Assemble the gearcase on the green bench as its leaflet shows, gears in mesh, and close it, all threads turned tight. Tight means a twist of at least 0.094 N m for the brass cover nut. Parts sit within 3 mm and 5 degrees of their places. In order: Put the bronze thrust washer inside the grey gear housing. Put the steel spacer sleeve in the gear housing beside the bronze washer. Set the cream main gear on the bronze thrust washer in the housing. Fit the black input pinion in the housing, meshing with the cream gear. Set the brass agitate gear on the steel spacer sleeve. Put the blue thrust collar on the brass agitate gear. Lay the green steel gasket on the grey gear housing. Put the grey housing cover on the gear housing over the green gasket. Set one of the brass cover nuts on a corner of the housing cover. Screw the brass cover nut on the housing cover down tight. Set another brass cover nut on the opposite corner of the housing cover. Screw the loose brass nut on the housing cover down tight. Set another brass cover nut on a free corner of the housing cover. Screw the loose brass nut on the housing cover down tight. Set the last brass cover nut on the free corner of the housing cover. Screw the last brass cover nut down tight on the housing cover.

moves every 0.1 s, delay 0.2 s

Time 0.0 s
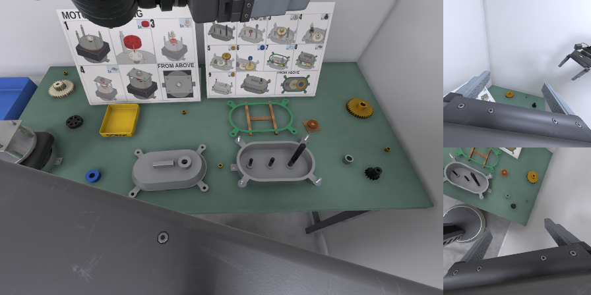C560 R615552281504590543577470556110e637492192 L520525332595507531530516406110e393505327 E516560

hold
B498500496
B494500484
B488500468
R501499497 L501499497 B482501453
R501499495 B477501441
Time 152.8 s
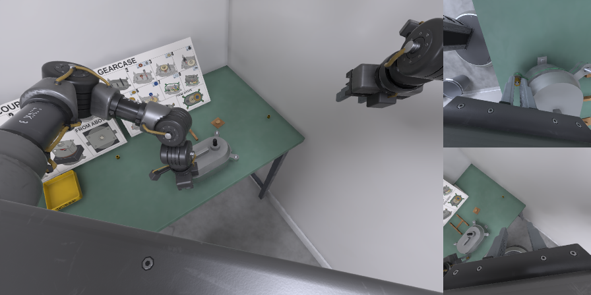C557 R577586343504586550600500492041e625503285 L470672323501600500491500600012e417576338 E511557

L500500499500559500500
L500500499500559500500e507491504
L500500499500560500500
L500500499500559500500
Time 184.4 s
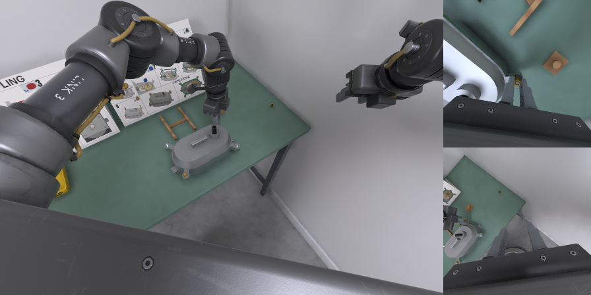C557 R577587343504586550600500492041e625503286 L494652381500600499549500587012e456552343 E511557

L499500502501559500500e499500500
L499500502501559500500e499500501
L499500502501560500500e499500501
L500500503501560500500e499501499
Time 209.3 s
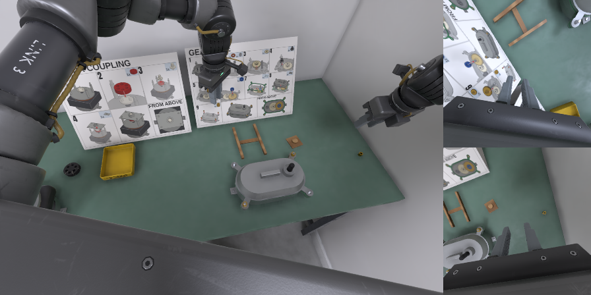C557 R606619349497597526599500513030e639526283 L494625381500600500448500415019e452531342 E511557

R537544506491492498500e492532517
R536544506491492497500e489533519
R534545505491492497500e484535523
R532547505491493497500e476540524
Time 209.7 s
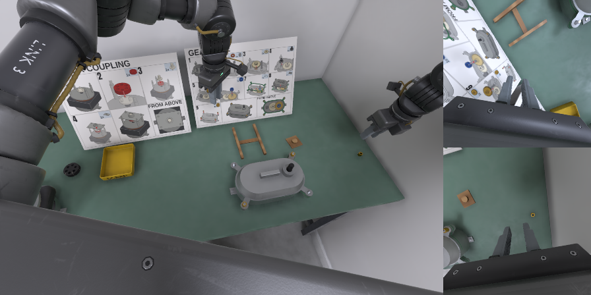C557 R621637351496599512597501524026e637538288 L494626381500600500448500415019e451531342 E511557

R528545504492493497500e473540525
R517531502495495497500
R506513501
hold
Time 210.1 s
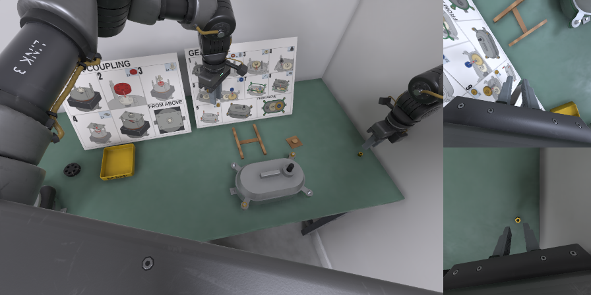C557 R633655353499600500594501533026e628553297 L494626381500600500448500415019e451531342 E511557

hold
hold
hold
R499513500
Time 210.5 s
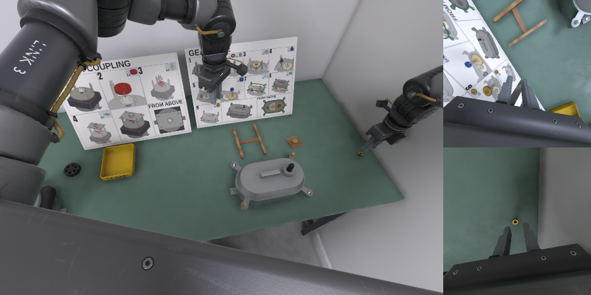C557 R633656353500600500594500534026e626556300 L494625381500600500448500415019e452531342 E511557

R497525500500500501500
R497529499
R498522500
R499513499
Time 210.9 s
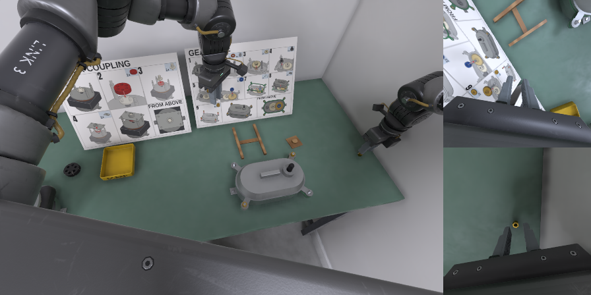C557 R633662353500600500594500534026e625559300 L494626381500600500448500415019e452531342 E511557

R499507500
hold
hold
hold
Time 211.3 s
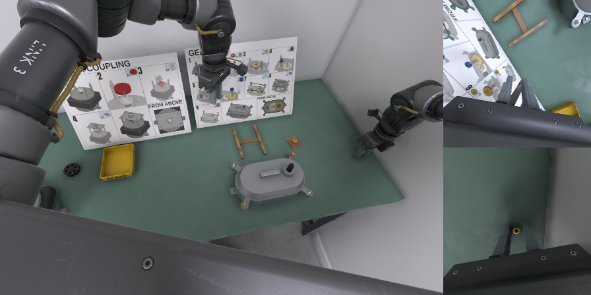C557 R632668353499600500594501534026e623564301 L494626381500600500448500415019e452531342 E511557

R500500500500500500474
hold
hold
hold
hold
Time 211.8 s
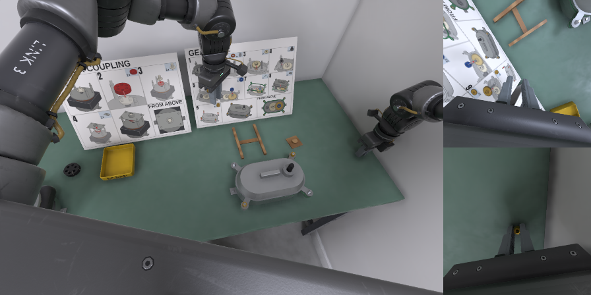C557 R633668353499600500594501534013e623564301 L494626381500600500448500415019e452531342 E511557

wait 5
R499499499
hold
R499499499
hold
hold
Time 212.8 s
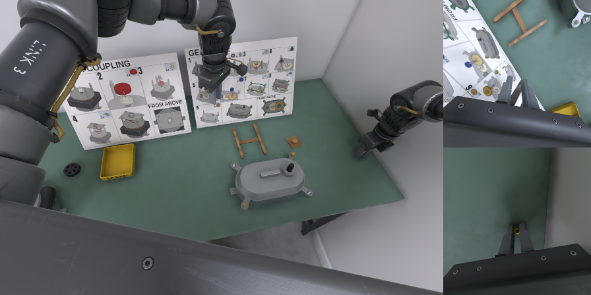C557 R632667353499600500594501534012e623564301 L494626381500600500448500415019e452531342 E511557

hold
R500487500
R498473498
R487464491500499500500
R473464482499498500500
R462468474499498500500
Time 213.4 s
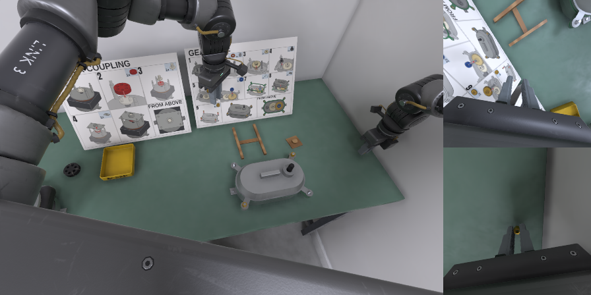C557 R631659352500600500594500534012e627557298 L494626381500600500448500415019e452531342 E511557

R456474470499498500500
R452480467500498501500
R450483467500497501500
R450485466499497501500e503489496
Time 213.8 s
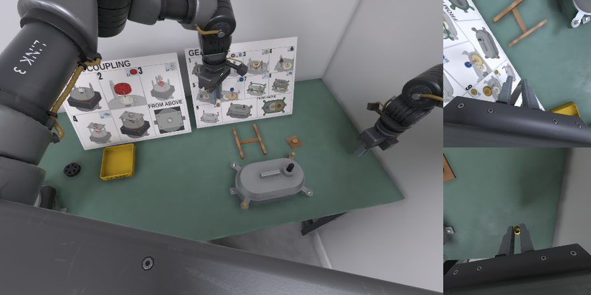C557 R615649341500600500593500537012e635548292 L494625381500600500448500415019e452531342 E511557

R450487466499497500500e498491502
R450488466499498500500e494493506
R449490466499498500500e491496510
R449492465499498501500e486498514
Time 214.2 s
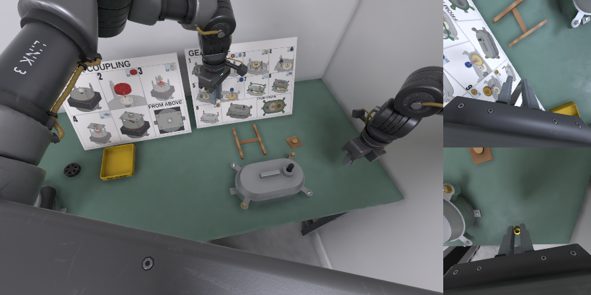C557 R598643329500600501592500540012e636545291 L494625381500600500448500415019e452531342 E511557

R449495465499497501500e480500519
R450503466e476505523
R455509470500494500500
R470510480500476500500
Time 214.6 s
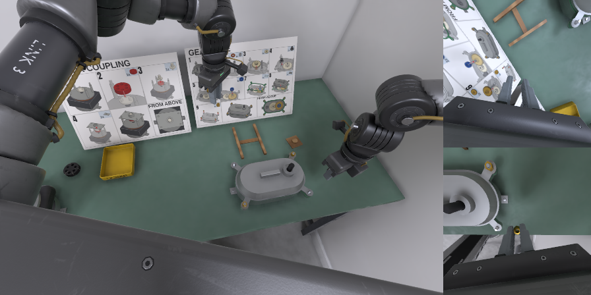C557 R579640316500600500590500543012e631543296 L494625381500600500448500415019e452531342 E511557

R488505492500456500500
R499501498499443500500
R501500500499440500500e500495501
R500499500500441500500
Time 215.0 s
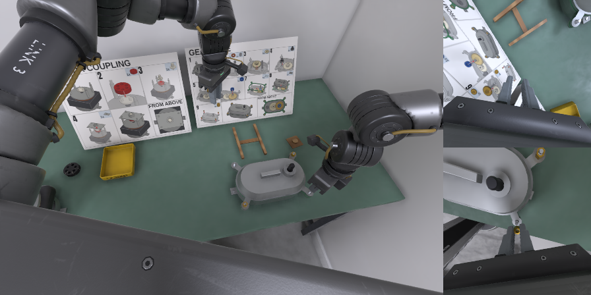C557 R569643309500600500567500574012e623547302 L494625381500600500448500415019e452531342 E511557

R499499500500440500500
R499500500500440500500
R500500500500440500500e499495501
R501500500500441500500
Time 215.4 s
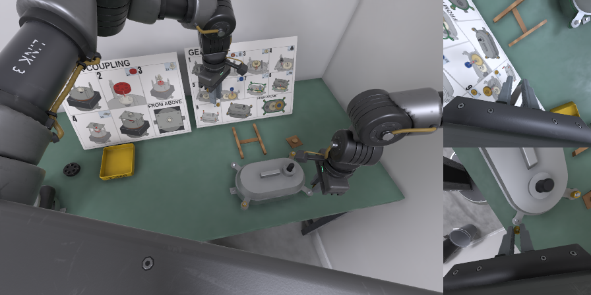C557 R569643309500600500482500598012e622545303 L494625381500600500448500415019e452531342 E511557

R501500500500444500500
R500500500500462500500
hold
hold
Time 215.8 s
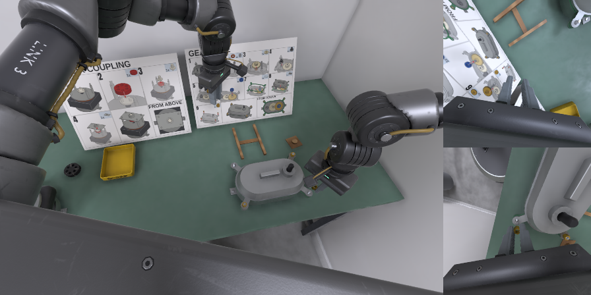C557 R569644309500600500426500567012e622545303 L494626381500600500448500415019e452531342 E511557

hold
R500509499
R500517498
R500519498
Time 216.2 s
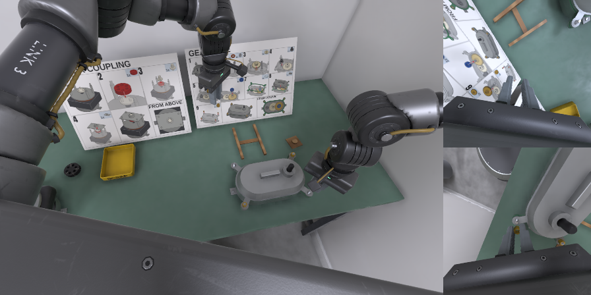C557 R569644309500600500421500562012e622545303 L494626381500600500448500415019e452531342 E511557

R500514500500500500500
R499510500
R499510499
R499511499
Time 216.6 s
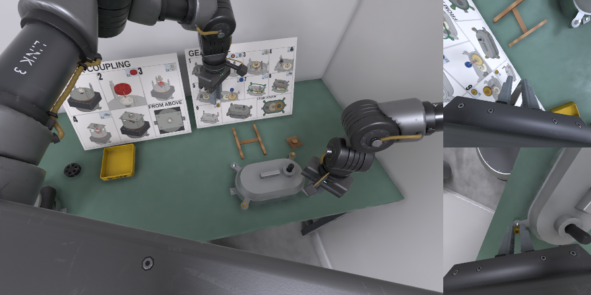C557 R569650309500600500421500562012e621550304 L494626381500600500448500415019e452531342 E511557

hold
hold
hold
R501500501500500500500
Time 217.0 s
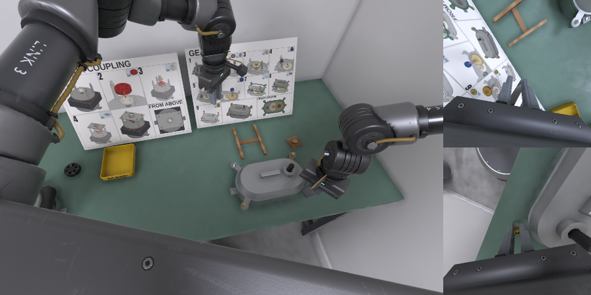C557 R569652308500600500421501562012e621552304 L494626381500600500448500415019e452531342 E511557

hold
hold
R501501501
R501502501
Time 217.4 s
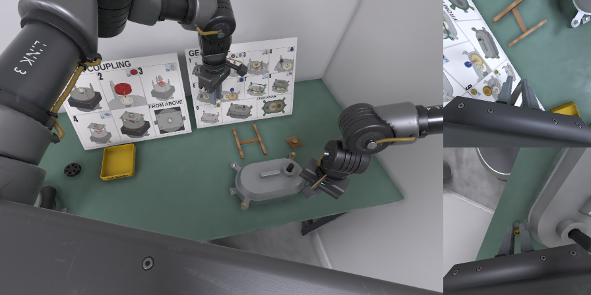C557 R569652308500600499421500562012e621552304 L494626381500600500448500415019e452531342 E511557

hold
hold
hold
R501502501500523500500
R501502501500546500500e501503499
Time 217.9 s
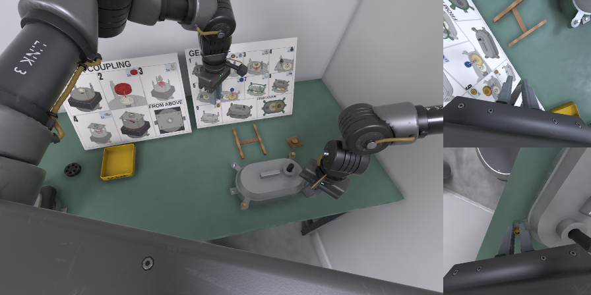C557 R569652309500600500421501562012e621552304 L494626381500600500448500415019e452531342 E511557

R501502501500560500500
R502502500500562500500
R502502500500563500500
R502502500500563500500e504505497
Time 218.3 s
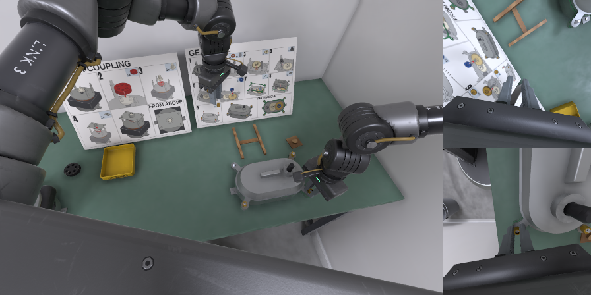C557 R569652309500600499468501595012e621552304 L494626381500600500448500415019e452531342 E511557

R502502500500562500500
R502502500500562500500
R501502499500562500500e503503498
R501502499500563500500
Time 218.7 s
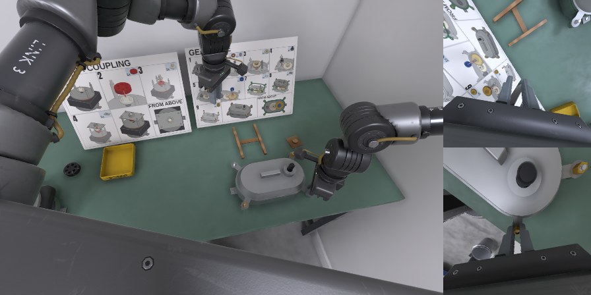C557 R569651309500600499548501588012e623554303 L494625381500600500448500415019e452531342 E511557

R501502499500562500500
R501502499500562500500
R501502499500562500500
R501502499500563499500e500504500
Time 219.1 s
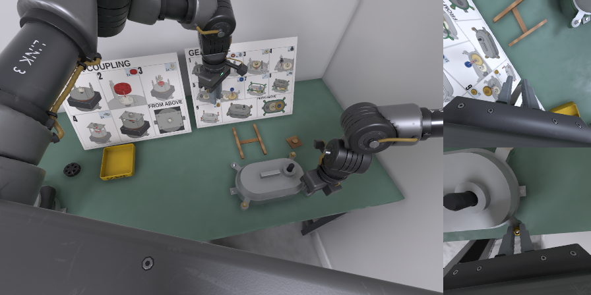C557 R569652309499600500597501524012e623555302 L494625381500600500448500415019e452531342 E511557

R501502499500563499500
R500502499500563500500
R500502499500563500500e499504500
R500502499500562500500
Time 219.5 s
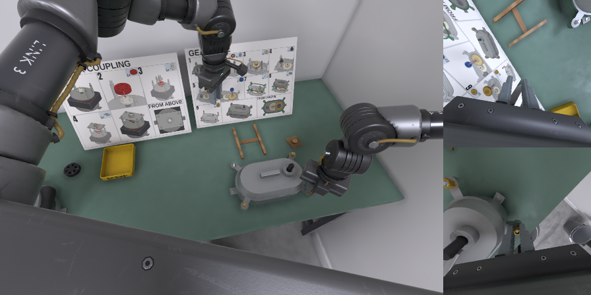C557 R569652309500600501583500444012e624557301 L494626381500600500448500415019e452531342 E511557

R500502499500561500500
R500502499500562500500e497495503
R500502500499562500500
R500502500499562500500e496494504
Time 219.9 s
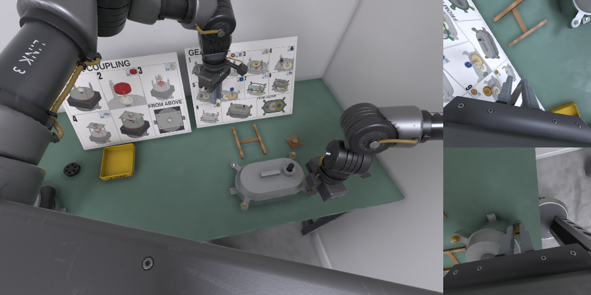C557 R569652309500600501514501401012e624558301 L494625381500600500448500415019e452531342 E511557

R500502500500563500500
R500502500500563500500
R500502500500563500500
R500502501499558500500
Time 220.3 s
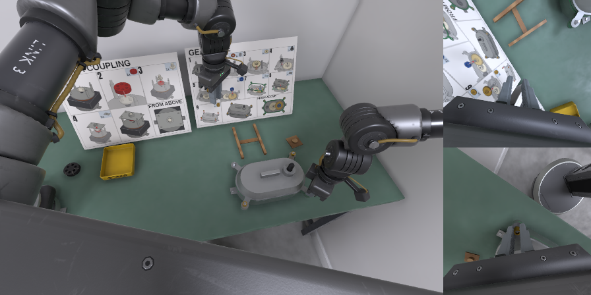C557 R569651309500600501429501430012e623557302 L494625381500600500448500415019e452531342 E511557

R500502501500539500500
hold
R501502501500504500500
hold
